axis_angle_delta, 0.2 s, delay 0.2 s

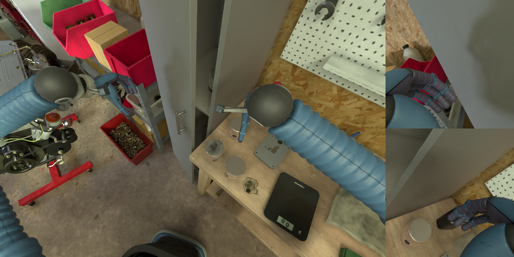R 670 -122 1180, 0 0 -100, 100 0 0, 116, tips 15 -27 139, 23 111 142, 6 111 142, -11 111 137. L 628 290 1176, 15 -34 -93, -97 -23 -8, 78, tips 15 7 145, 23 -86 142, 6 -86 142, -10 -87 137. Camera 309 -63 1677, 48 17 -86, 33 -95 0

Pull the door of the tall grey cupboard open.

right position: 0.0 -0.1 0.0; rotation: 0.69 -0.72 -0.10 0.1
left position: 1.0 -6.4 -3.4; rotation: -0.86 -0.27 0.43 17.6; gripper: 5.5; thumb: 0.0 -1.0 -0.2; index: 0.0 1.7 0.0; middle: 0.0 1.3 0.0; ring: 0.0 1.7 0.0
